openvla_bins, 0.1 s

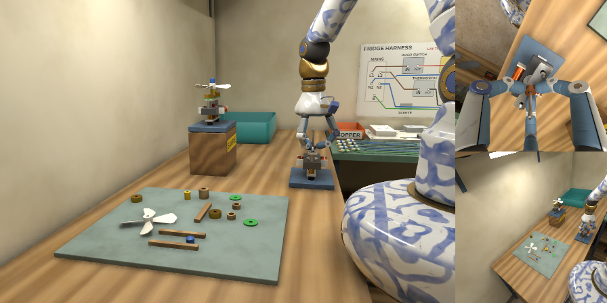R 221 -7 865, 3 98 21, -97 -2 23, 17, tips 0 -18 131, 14 8 132, -14 7 131. Base. Camera 290, -1 -97 -24

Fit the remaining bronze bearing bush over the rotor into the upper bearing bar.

129 126 128 128 128 128 57 128 127 128 130 129 129 126 130 129 128 128 128
